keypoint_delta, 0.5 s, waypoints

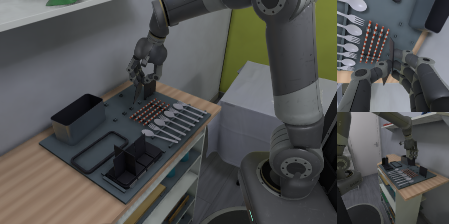R -90 508 880, -31 94 17, -91 -34 24, 0, tips 0 -12 175, 30 8 177, 0 8 178, -30 8 177. Base. Camera 681, 1 60 80, 100 -2 0

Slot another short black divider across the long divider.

R500436378517506480508509454t500520489i500489495m500487494r500489495 B500500500
